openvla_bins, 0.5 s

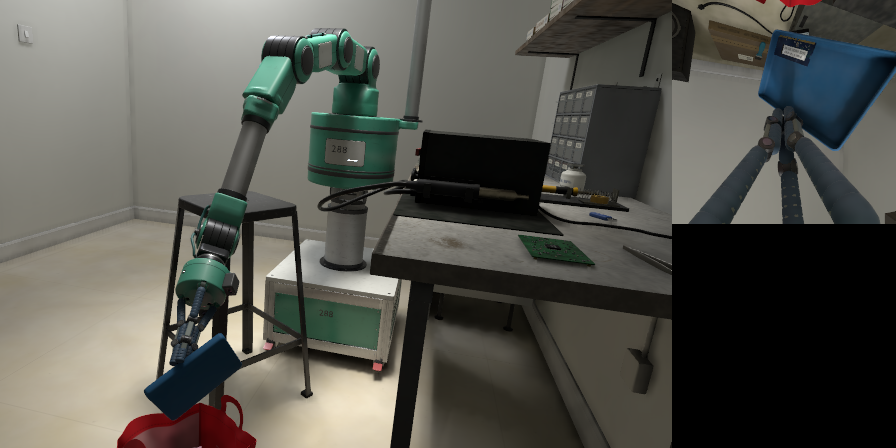R -279 242 810, -4 70 -71, 64 57 52, 4. Camera 938, 8 -97 -24

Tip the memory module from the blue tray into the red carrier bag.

116 123 148 82 181 113 0
